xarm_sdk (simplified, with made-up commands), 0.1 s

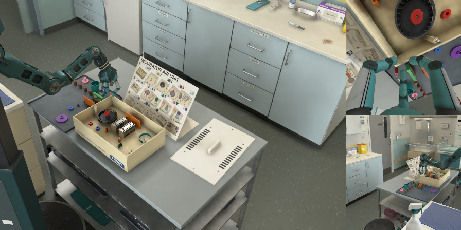R 441 -363 145, -3 3 -100, 10 99 3, 31, tips 0 -24 152, 21 12 152, -20 12 153. Base. Camera -1070 -787 1308, 76 4 -65, 9 -100 4
arm.set_servo_cartesian([440.8, -363.3, 144.7, 178.2, -1.9, 174.4])
arm.set_gripper_position(177)
arm.move_thumb(0.0, -23.5, 152.2)
arm.move_index(20.8, 12.0, 152.3)
arm.move_middle(-20.4, 11.8, 152.6)
base.move(0.0, 0.0, 0.0)

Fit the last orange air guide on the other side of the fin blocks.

arm.set_servo_cartesian([464.4, -311.1, 145.6, 178.7, -0.9, 174.9])
arm.set_gripper_position(178)
arm.move_thumb(0.0, -23.6, 152.2)
arm.move_index(21.0, 11.9, 152.3)
arm.move_middle(-20.6, 11.7, 152.5)
base.move(-0.1, 0.0, 0.0)
